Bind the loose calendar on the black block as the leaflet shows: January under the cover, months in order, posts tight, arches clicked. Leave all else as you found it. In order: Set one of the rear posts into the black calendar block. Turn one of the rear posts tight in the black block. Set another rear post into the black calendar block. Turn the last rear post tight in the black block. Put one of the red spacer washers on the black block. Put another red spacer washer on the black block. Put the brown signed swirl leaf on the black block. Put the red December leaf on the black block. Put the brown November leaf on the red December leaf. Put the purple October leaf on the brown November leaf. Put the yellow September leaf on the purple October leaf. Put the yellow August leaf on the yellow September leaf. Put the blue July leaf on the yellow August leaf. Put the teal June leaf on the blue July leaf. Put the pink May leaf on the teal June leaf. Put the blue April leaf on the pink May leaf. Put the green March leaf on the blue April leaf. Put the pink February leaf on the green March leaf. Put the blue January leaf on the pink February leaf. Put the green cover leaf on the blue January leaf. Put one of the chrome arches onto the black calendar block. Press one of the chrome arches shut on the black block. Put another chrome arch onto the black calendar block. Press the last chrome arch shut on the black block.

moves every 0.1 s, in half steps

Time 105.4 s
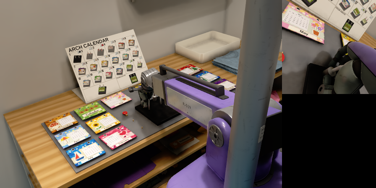C530 R489687544500600500477500597004t518530604i518563605m506536587r491531579l482532570e509632496

Ri500495499
R503500499t500499500i500499500
Rt501510497i502493496m500499498r500500497l500500499
Rt501519492i503485490m500498496r500499496l501499496
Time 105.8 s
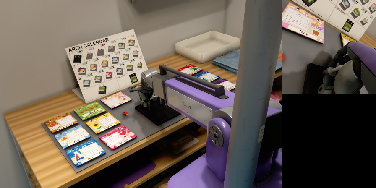C530 R489687544500600500477500597002t518531604i519560604m506536586r491531577l482532570e509632496

Rt502523487i504480484m500498496r500499496
Rm500498496r500499496l502499496
Rt503524486i504479484m500498496r500499496l502500496
Rm501498496r500499496l502500496
